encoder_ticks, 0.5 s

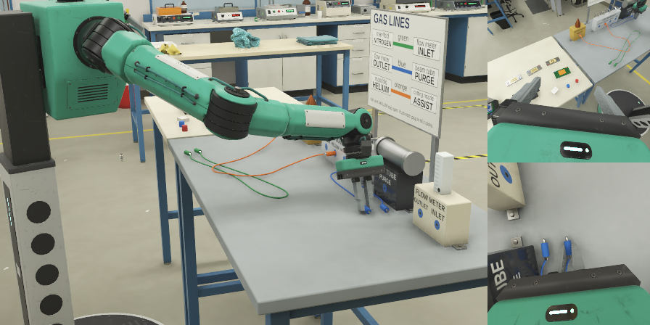R joints 44 65 -55 75 -125 86 114, 552 -662 16, -8 -35 -93, -96 27 -1, 12. L joints -21 61 60 115 111 -88 133, 417 515 364, 57 -57 -59, -79 -58 -20, 110. Torso joints 736. Base. Camera -436 -1774 602, 48 83 -30, 86 -51 -3
2552,2789,1423,2899,627,3021,3345,12,1807,2743,2727,3351,3309,1046,3560,110,736,0,0,2048

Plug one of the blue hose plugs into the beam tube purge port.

2538,2848,1422,2986,635,2971,3218,0,1807,2743,2728,3352,3309,1045,3561,110,736,0,0,2048
